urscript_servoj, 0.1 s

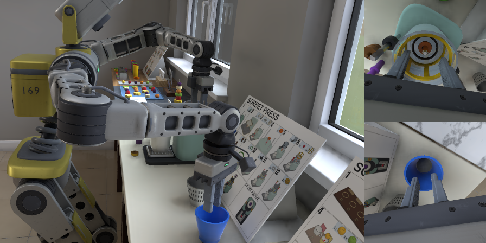R joints 96 83 -101 104 -91 86 -109, 380 -431 94, 0 0 -100, -76 -64 0, 24. L joints 112 19 -106 86 111 -84 76, 464 53 190, 0 0 -100, 22 -98 0, 58. Torso joints 389. Base. Camera 142 -1063 497, 22 93 -30, 97 -21 8
servoj([1.6833, 1.4508, -1.7588, 1.8221, -1.5816, 1.4944, -1.9004]) # right
rq_move(199) # right
servoj([1.9491, 0.3305, -1.8433, 1.5095, 1.9379, -1.4607, 1.3311]) # left
rq_move(121) # left
set_torso([0.389])
set_base([0.000, 0.000, 0.0000])

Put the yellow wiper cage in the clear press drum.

servoj([1.9487, 0.3240, -1.8443, 1.5016, 1.9408, -1.4688, 1.3291]) # left
rq_move(135) # left
